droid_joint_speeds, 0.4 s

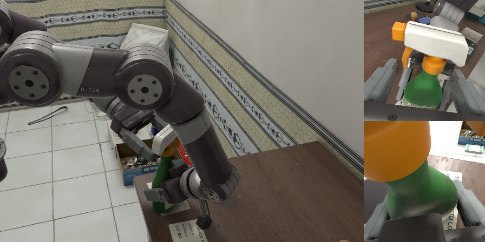R joints 56 71 14 72 -136 -68 20, 374 -399 53, 27 75 -61, 94 -34 0, 83. L joints -46 73 6 61 104 50 42, 387 -386 167, -15 -91 -38, -99 16 0, 80. Torso joints 734. Camera -202 -747 681, 74 39 -54, 47 -88 1

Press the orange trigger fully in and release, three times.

[0.00, -0.07, 0.00, 0.05, 0.00, -0.01, 0.01, 0.22, 0.24, -0.45, 0.20, 0.49, -0.02, 0.19, -0.26, 0.15, 0.000]
